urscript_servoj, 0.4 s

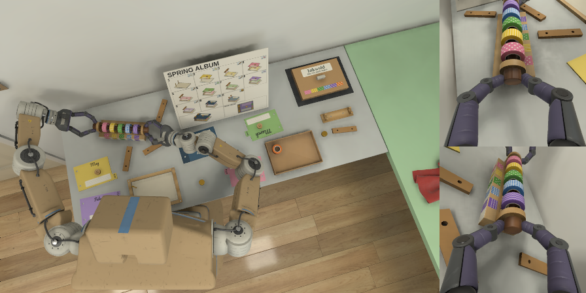R joints 62 17 -65 95 -37 -19 117, 475 93 55, 36 83 -43, 82 -5 57, 21, tips 0 -19 145, 0 19 146. L joints 101 35 -132 34 -58 86 102, 493 330 56, -3 -79 -61, -100 6 -4, 21, tips 0 19 145, 0 -19 146. Torso joints 388. Base. Camera 101 -214 1264, 24 -1 -97, 0 -100 1
servoj([1.0810, 0.2946, -1.1357, 1.6547, -0.6391, -0.3383, 2.0425]) # right
rq_move(212) # right
set_thumb([0.000, -0.019, 0.145]) # right
set_index([0.000, 0.019, 0.146]) # right
servoj([1.7618, 0.6039, -2.3053, 0.5983, -1.0149, 1.5085, 1.7733]) # left
rq_move(212) # left
set_thumb([0.000, 0.019, 0.145]) # left
set_index([0.000, -0.019, 0.146]) # left
set_torso([0.388])
set_base([0.000, 0.000, 0.0000])

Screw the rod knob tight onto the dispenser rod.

servoj([1.1905, 0.2062, -1.0539, 1.4030, -0.9171, -0.1001, 2.3541]) # right
rq_move(242) # right
set_thumb([0.000, -0.002, 0.138]) # right
set_index([0.000, -0.008, 0.134]) # right
servoj([1.6572, 0.8743, -1.7328, 0.9035, -1.1901, 1.0136, 1.5742]) # left
rq_move(243) # left
set_thumb([0.000, 0.001, 0.138]) # left
set_index([0.000, 0.008, 0.134]) # left
